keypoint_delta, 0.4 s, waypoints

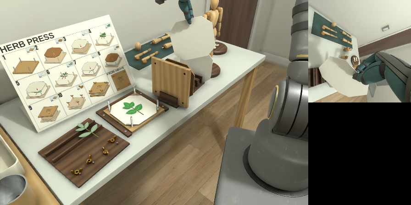R 110 294 825, 29 96 4, 5 -6 100, 0, tips 13 35 104, 18 44 105, 3 44 105. Base. Camera 586, -2 61 79, 100 2 0

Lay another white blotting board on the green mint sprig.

R438492421572461552543468553t502515494i500490495m501496498 B500500501
